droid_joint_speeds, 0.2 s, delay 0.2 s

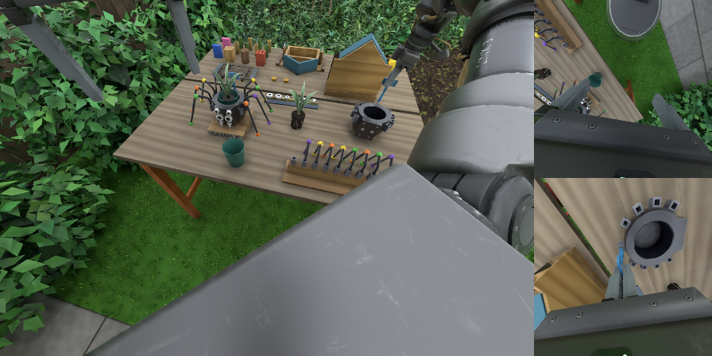R joints -47 126 -10 49 -37 61 -117, 452 -774 176, 11 7 -99, -55 84 0, 3. L joints 161 -4 -120 93 -42 68 -161, 387 -22 434, 0 0 -100, 0 100 0, 110. Torso joints 671. Base. Camera 110 -36 553, 46 -28 -84, -51 -86 0

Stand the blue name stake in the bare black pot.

[-0.01, 0.00, 0.02, -0.01, -0.01, 0.01, 0.04, 1.00, 0.00, -0.01, 0.00, 0.00, 0.00, 0.00, 0.00, 0.00, 0.000, 0.000, 0.000, 0.00]
